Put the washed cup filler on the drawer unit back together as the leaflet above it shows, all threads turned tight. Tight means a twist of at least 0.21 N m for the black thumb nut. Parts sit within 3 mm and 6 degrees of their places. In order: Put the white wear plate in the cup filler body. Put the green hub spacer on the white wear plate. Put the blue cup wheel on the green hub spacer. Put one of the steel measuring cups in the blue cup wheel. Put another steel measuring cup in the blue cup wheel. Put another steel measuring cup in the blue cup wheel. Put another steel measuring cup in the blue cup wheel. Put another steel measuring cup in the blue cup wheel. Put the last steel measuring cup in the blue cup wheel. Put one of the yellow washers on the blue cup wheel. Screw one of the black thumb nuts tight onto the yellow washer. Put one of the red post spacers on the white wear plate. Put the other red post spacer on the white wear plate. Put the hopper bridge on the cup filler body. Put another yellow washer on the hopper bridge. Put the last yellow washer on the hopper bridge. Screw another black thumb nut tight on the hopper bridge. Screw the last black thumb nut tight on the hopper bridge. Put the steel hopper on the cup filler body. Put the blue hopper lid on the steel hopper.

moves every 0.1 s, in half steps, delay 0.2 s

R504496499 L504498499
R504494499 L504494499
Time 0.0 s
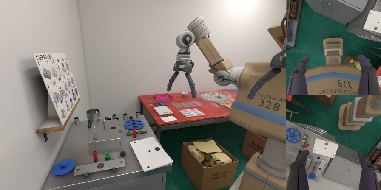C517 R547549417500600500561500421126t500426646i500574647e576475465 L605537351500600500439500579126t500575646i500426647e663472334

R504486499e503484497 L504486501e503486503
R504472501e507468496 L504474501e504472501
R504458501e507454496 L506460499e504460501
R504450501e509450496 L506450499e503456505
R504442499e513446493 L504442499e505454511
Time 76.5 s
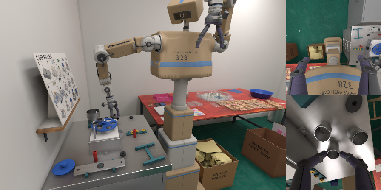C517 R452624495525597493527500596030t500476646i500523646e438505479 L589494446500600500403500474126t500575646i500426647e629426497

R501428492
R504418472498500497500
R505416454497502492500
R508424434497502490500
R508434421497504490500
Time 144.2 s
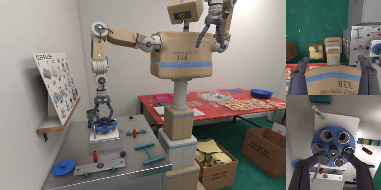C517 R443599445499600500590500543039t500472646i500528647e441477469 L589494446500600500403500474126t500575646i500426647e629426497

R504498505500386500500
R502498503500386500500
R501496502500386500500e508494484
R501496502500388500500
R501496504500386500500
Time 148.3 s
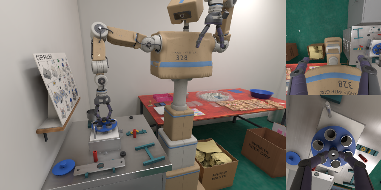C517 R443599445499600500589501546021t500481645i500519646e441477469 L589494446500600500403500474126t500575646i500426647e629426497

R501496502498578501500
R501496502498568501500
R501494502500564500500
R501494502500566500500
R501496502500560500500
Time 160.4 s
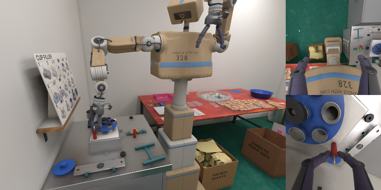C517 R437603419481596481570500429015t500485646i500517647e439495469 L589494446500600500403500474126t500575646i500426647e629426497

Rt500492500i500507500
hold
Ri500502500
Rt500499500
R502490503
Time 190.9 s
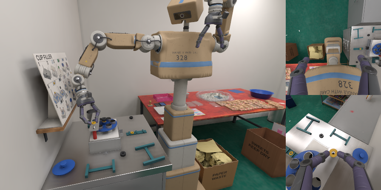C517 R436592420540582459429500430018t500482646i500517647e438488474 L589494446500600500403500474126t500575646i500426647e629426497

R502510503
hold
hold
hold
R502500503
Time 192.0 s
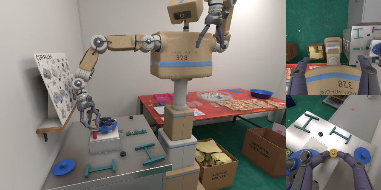C517 R436597420540582459429500430018t500482646i500517647e438493473 L589494446500600500403500474126t500575646i500426647e629426497

Rt500495500i500505500
Rt500493500i500507500
Ri500505500
hold
hold
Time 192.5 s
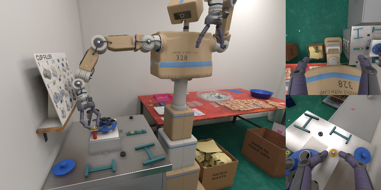C517 R436597420540582459429500430029t500477647i500522647e438493473 L589494446500600500403500474126t500575646i500426647e629426497

hold
Rt500501500
R502490503
R502482503
R501478502
R502480503
R502486503
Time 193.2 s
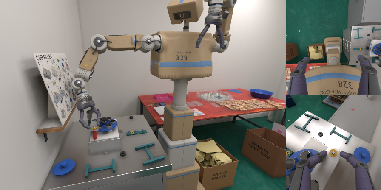C517 R436595420540582459428500430034t500475647i500525647e438491474 L589494446500600500403500474126t500575646i500426647e629426497

hold
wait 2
Rt500499500
Rt500493502i500507502
Rt500480504i500523504
Rt500461502i500538502
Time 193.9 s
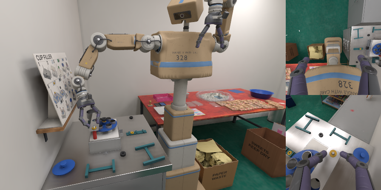C517 R436593420540582459428500430034t500475647i500525647e438489474 L589494446500600500403500474126t500575646i500426647e629426497

Rt500462498i500540497
Rt500473495i500528495
Rt500487496
hold
hold
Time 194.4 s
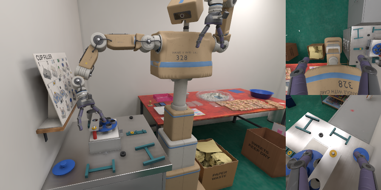C517 R436593420540582459429500430121t500431648i500569648e438489474 L589494446500600500403500474126t500575646i500426647e629426497

hold
R513494508501494502500t500506500i500494500
R524492515504488505500t500513500i500488500
R540490523506478508500t500512500i500488500
R553490533509470508500t500510500i500489500
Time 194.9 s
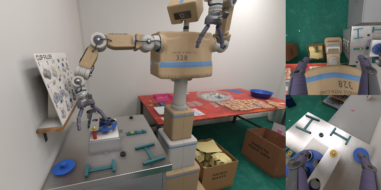C517 R437593420540582460430500428124t500429646i500570647e438488474 L589494446500600500403500474126t500575646i500426647e629426497

R558496537510466513500t500507500i500489500
R556504538511464514500t500505500i500489500
R554514542509464516500t500505500i500489500
R552522546510466517500t500506500i500489497
R551530547509468518500t500507500i500488493
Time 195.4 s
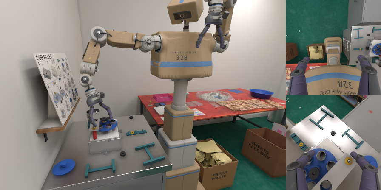C517 R450593429540589478453499412091t500444646i500552647e438481473 L589494446500600500403500474126t500575646i500426647e629426497

R555536549509468521500t500508500i500487487
R555540549507468522500t500508498i500488487
R556542551506468521500t500508494i500490491
R555546553504466522500t500508491i500497496
R555550553501466522500t500510489i500498499
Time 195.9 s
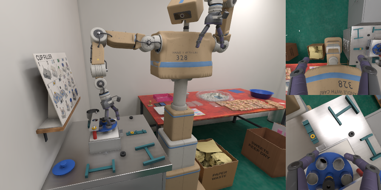C517 R463603441527596494480500402059t500456645i500531633e439487471 L589494446500600500403500474126t500575646i500426647e629426497

R558552554501468522500t500511489i500497499
R557550552500470520500t500509493
R556550551499468521500t500506497i500497500
R549544545497470520500t500496504i500497499
R539534535496478515500t500496503i500494498
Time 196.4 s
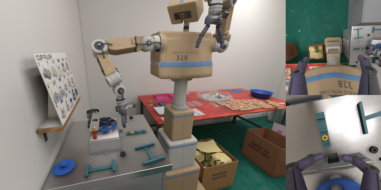C517 R476616453511599501507500400040t500470631i500527630e440502471 L589494446500600500403500474126t500575646i500426647e629426497

R525520523497486510500t500501498i500500501
R514508512499494506500t500501497i500498500
Rt500502497i500503501
Rt500503499i500501500
Rt500504500i500502501
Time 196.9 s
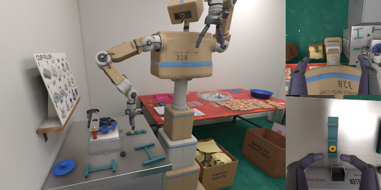C517 R484624461500600500525500403036t500470631i500524630e443516471 L589494446500600500403500474126t500575646i500426647e629426497

Ri500501500
Ri500501500
R501498504
R501506504
R501514504
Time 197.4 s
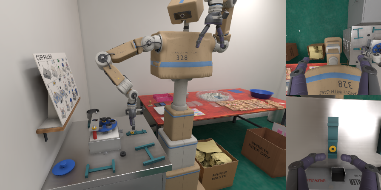C517 R484624461500600500525500403035t500474630i500525631e444516471 L589494446500600500403500474126t500575646i500426647e629426497

R501526504
R501532504
R501530504
R501522504
R502514503
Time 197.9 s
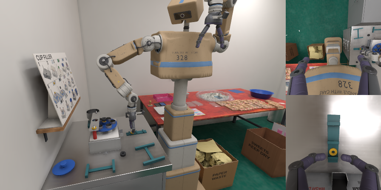C517 R484631461500600500525500403035t500474630i500525631e445520472 L589494446500600500403500474126t500575646i500426647e629426497

R501510502
R501506502499500498500
hold
R501498502500500500500
Rt500505500i500495500
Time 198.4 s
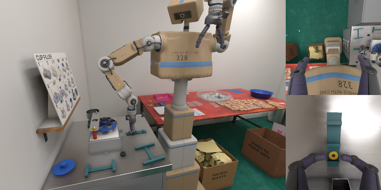C517 R484635461500600500525500403035t500474630i500525631e446523473 L589494446500600500403500474126t500575646i500426647e629426497

hold
Ri500495500
Rt500502500i500495500
Rt500502500i500495500
Rt500503500i500495500
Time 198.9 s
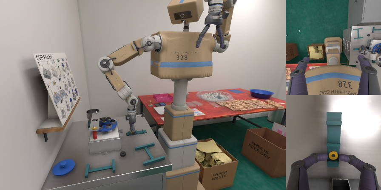C517 R484635461500600500525500403025t500479630i500521630e446523473 L589494446500600500403500474126t500575646i500426647e629426497

Rt500503500i500495500
Rt500504500i500495500
Rt500500499i500499499
Rt500501498i500496498
R501496502t500502498i500495497
R502490503t500504498i500494497
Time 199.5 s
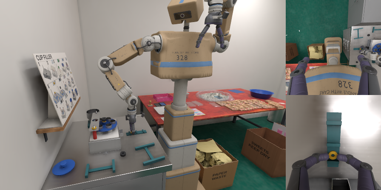C517 R484635461500600500525500403018t500481631i500516631e446523473 L589494446500600500403500474126t500575646i500426647e629426497

R501484502
R500480503
R497472502500498500500
R486456505500494500500
R472442506500488500500
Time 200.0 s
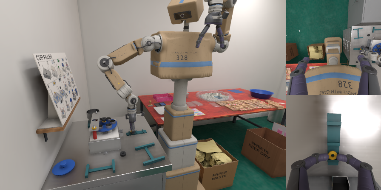C517 R484632461500600500525500403018t500481630i500515631e445521472 L589494446500600500403500474126t500575646i500426647e629426497

R452430509500482500500
R436426511502476499500
R423426511502472496500
R418428507502470496500
R415430504502468496500
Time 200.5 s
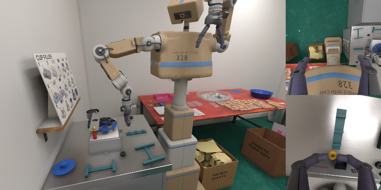C517 R474618462500600500537500407018t500481630i500515631e440503472 L589494446500600500403500474126t500575646i500426647e629426497

R415432504504468495500
R416434506502468496500e512412506
R413436508500466497500
R413444511498464501500
R411452515495464504500
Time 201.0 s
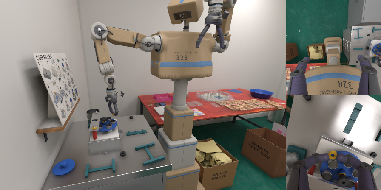C517 R452600463503600503561500421017t500481630i500515631e440475471 L589494446500600500403500474126t500575646i500426647e629426497

R414464512494466505500
R424474510495470504500
R445482507498478504500
R465488504498486501500
R485494504
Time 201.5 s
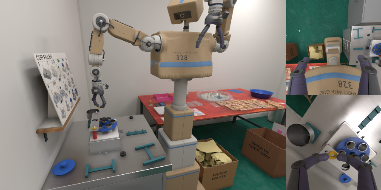C517 R430589466501600500582500443017t500481630i500515631e443464473 L589494446500600500403500474126t500575646i500426647e629426497

R497496502
R502496503501500502500
hold
hold
hold
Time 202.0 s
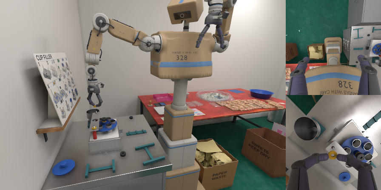C517 R425588466500600500586500449017t500481630i500515631e443464473 L589494446500600500403500474126t500575646i500426647e629426497

R502498503
hold
R504500502
hold
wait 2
R501504504
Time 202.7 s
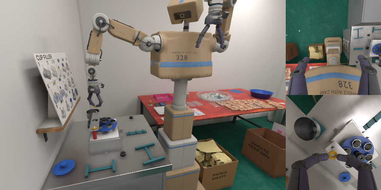C517 R425589466500600501586500449017t500481630i500515631e443464473 L589494446500600500403500474126t500575646i500426647e629426497

R502512503497500500500
R501520502
R501522502
R502520503
R502516503
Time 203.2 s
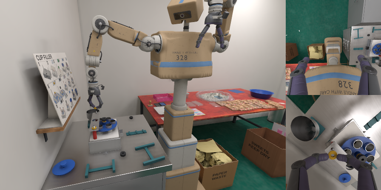C517 R425592466500600499586499449017t500481630i500515631e442467473 L589494446500600500403500474126t500575646i500426647e629426497

R501512502
R502510503
R502506503
hold
hold
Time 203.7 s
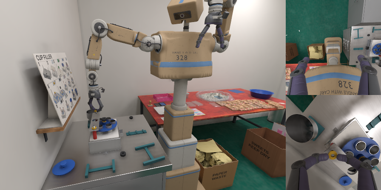C517 R425597466500600500586499449017t500481630i500515631e441471473 L589494446500600500403500474126t500575646i500426647e629426497

hold
hold
hold
R501494502
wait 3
R501502504
R501508504
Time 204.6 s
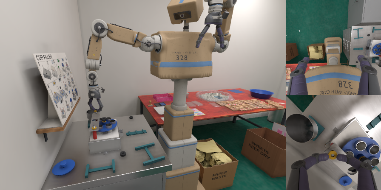C517 R425597466500600500586500449017t500481630i500515631e441472473 L589494446500600500403500474126t500575646i500426647e629426497

R502512503
R501512502t500502499i500495497
Rt500501500i500498499
R502500503t500499500i500501500
Rt500497500i500503500
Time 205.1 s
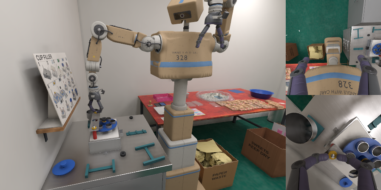C517 R425600466500600500586499449018t500481630i500515630e440474473 L589494446500600500403500474126t500575646i500426647e629426497

Rt500494500i500506500
Rt500494500i500509500
hold
hold
hold
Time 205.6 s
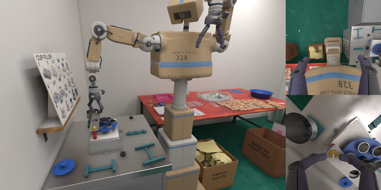C517 R425600466500600500586500449030t500475630i500522631e440475473 L589494446500600500403500474126t500575646i500426647e629426497

hold
R501496502
R501488502
R502478503
R502474503
R501474502
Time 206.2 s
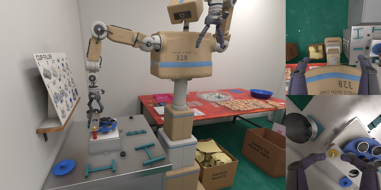C517 R425599466500600500586500449034t500474630i500525631e440474473 L589494446500600500403500474126t500575646i500426647e629426497

R501482502
hold
hold
hold
Rt500499502i500502502
Rt500490510i500512511
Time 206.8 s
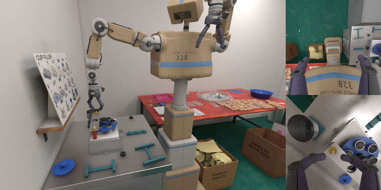C517 R425595465500600500586500449034t500474630i500525631e441470473 L589494446500600500403500474126t500575646i500426647e629426497

Rt500471517i500530517
Rt500463513i500537513
Rt500468505i500531505
Rt500480499i500521499
Rt500489499
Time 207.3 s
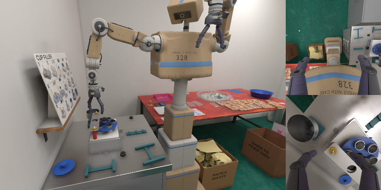C517 R425595465500600500586500449110t500436647i500563648e441470473 L589494446500600500403500474126t500575646i500426647e629426497

Rt500495499
Ri500502500
hold
R506500508500496500500t500512500i500487500
R512502516498492501500t500513500i500487500
R523508530497484502500t500511500i500489500
R537516545497474502500t500507500i500489500
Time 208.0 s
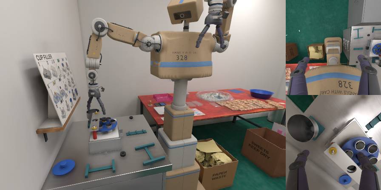C517 R425595466500600500587499450117t500433647i500566647e441470473 L589494446500600500403500474126t500575646i500426647e629426497

R547522555494468502500t500505500i500488500
R552524559494466502500t500505500i500489500
R553524560494464502500t500506500i500489500
R552524559496462501500t500507500i500489500
R553526560496462501500t500508500i500489500
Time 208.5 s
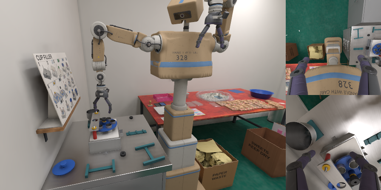C517 R434600477499600496596500471090t500444646i500551647e440474473 L589494446500600500403500474126t500575646i500426647e629426497

R553526557497462500500t500508500i500488500
R555528559497462500500t500508500i500489500
R554526555498462501500t500508500i500495500
R554526555498462501500t500508500i500496500
R553526553500462500500t500511500
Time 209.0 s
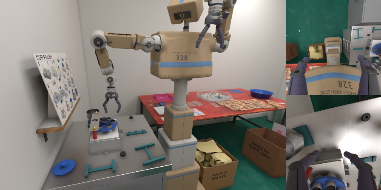C517 R449608493501600493600500508060t500457647i500533647e437490476 L589494446500600500403500474126t500575646i500426647e629426497

R555528553501462502500t500502499i500494499
R555526549501464502500t500504499i500490498
R555524549504464502500i500498499
R553522547504462502500t500507499i500496499
R557520545505462504500t500503500i500505501
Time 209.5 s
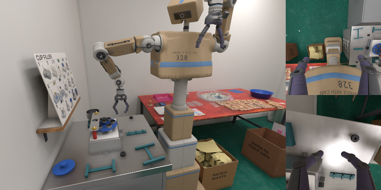C517 R462615504502600494592500538045t500465646i500527646e438504480 L589494446500600500403500474126t500575646i500426647e629426497

R557518545505464504500
R548514537505470504500
R533510527504478505500
R520504517502486503500
R509500508
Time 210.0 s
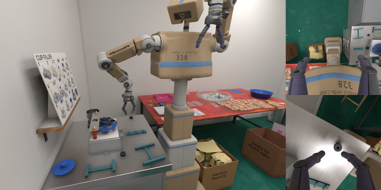C517 R476621516501600500574500567043t500470646i500529647e442520487 L589494446500600500403500474126t500575646i500426647e628426497

hold
hold
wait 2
R504506502
R503516500
R501528502
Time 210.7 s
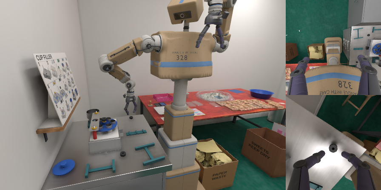C517 R477622517500600500571500570043t500469646i500529647e442521488 L589494446500600500403500474126t500575646i500426647e628426497

R501532502
R501530502
R503520500
R501514502
R501512502
